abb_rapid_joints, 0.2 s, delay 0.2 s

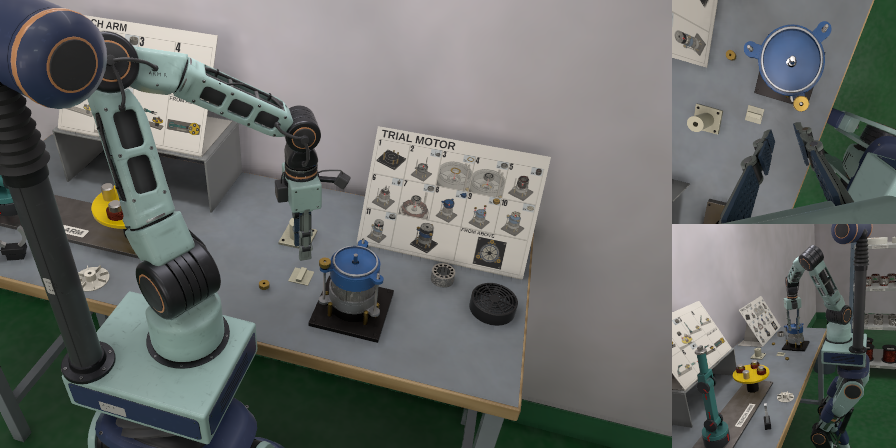R joints -62 31 -100 133 37 59 -3, 320 -120 184, 1 -1 -100, -85 -53 0, 36. Torso joints 385. Base. Camera -639 -455 1057, 75 21 -63, 29 -96 3
MoveAbsJ [-62.1,31.4,-99.9,132.7,36.8,58.6,-2.7], vmax, fine, tool0;
g_MoveTo 36.2;
Set_torso [384.7];
Set_base [0.0,0.0,0.0];

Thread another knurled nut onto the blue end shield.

MoveAbsJ [-65.6,30.5,-89.6,136.7,40.9,50.7,-10.7], vmax, fine, tool0;
g_MoveTo 38.5;
Set_base [-0.2,0.1,0.0];
